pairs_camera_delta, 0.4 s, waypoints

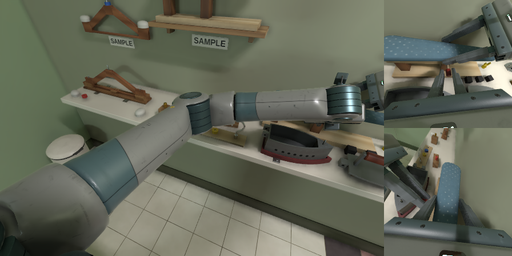R 489 -81 656, -58 23 78, 41 -74 53, 71. L 462 -18 625, 50 14 85, 86 3 -51, 24. Base. Camera 1323, 0 -76 -65

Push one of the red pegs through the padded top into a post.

R: position x=+1 y=+4 z=+2 rotation rx=-0.5 ry=+0.3 rz=-0.3 grip=-10 | L: position x=-10 y=+16 z=-15 | base forward=+0 left=+0 turn_left=+0.0
